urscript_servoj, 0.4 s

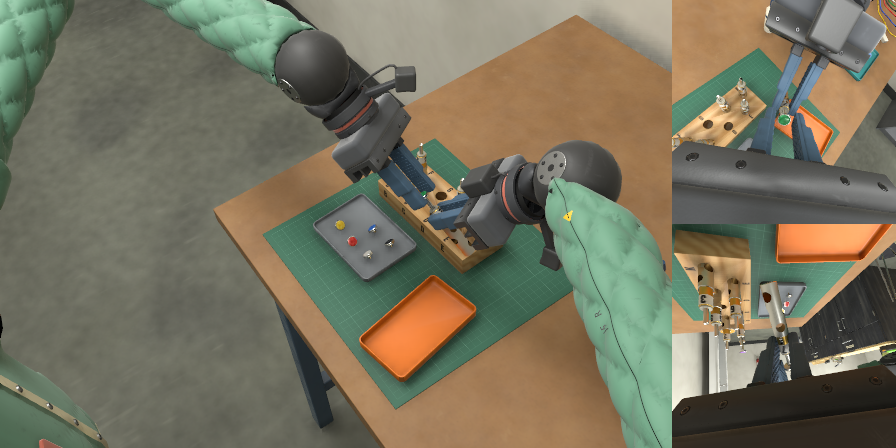R joints 96 35 -93 103 -43 63 -64, 684 61 147, -38 64 -67, -86 -52 0, 13. L joints 111 56 -103 128 89 -45 -152, 667 90 175, 35 -57 -74, -77 -63 12, 22. Torso joints 501. Camera 365 -438 869, 21 60 -77, 89 -45 -11
servoj([1.6817, 0.6086, -1.6285, 1.7985, -0.7559, 1.0936, -1.1220]) # right
rq_move(224) # right
servoj([1.9317, 0.9692, -1.7936, 2.2389, 1.5611, -0.7933, -2.6509]) # left
rq_move(204) # left
set_torso([0.501])

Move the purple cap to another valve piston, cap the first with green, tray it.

rq_move(255) # right
servoj([1.9303, 0.9700, -1.7937, 2.2414, 1.5563, -0.7922, -2.2468]) # left
